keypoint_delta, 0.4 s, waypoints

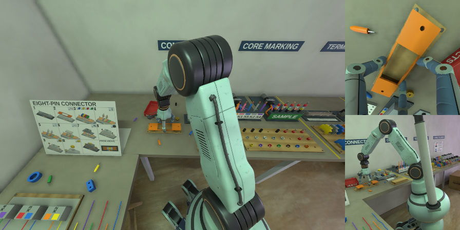R -49 576 483, 1 100 0, 1 0 100, 70, tips 0 -46 146, 36 21 147, -36 22 146. Base. Head -45 45. Camera 609, 0 71 71, 100 0 0

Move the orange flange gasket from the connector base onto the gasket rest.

R501510500500499514499499485t500506500i498496500m502496500 B500500500
